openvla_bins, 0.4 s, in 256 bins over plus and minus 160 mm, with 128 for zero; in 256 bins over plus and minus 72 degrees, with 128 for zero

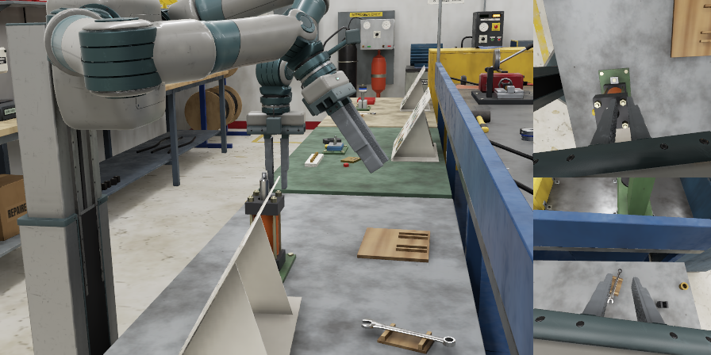R 186 -28 1085, 56 83 -2, -36 22 -91, 38. L 26 13 1485, 3 97 23, 99 1 -16, 19. Base. Camera 561, -3 -97 -23

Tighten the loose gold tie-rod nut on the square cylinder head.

128 128 128 128 128 128 76 117 124 138 127 101 122 44 128 128 128
